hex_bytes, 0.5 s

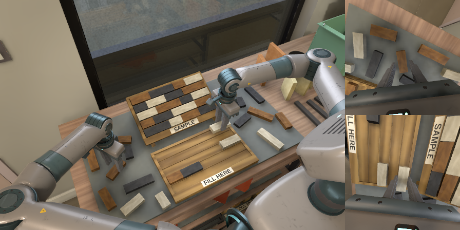R 193 886 685, 0 100 0, -45 0 89, 33. L -250 899 498, 0 100 0, -86 0 51, 49. Base. Camera 957, -2 77 64, 100 2 0

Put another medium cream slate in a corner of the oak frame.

7EB7F98E88027FF7F2FFF80180B9038008008009EA800800800
